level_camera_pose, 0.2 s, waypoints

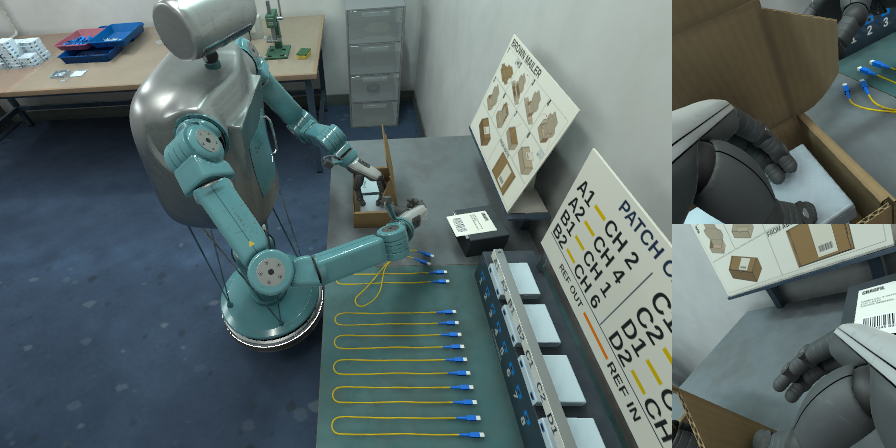R 133 701 718, -28 37 89, 96 17 23, 38, tips 14 23 124, 21 75 125, 4 76 125. L 54 760 794, 3 92 -39, -99 8 11, 30, tips 16 -25 124, 21 -69 125, 4 -69 125. Base. Camera 1621, -5 73 68, 100 7 0
R533675430472537589596517523038t500500500i500500500m500500500 L513690449503592461401508511030t500500500i500500500m500500500 B500500500

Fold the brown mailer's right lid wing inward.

R531675435472537589596517523044t501493501i500499500m500501500 L513692449503593462401507510030t497500499m500499501
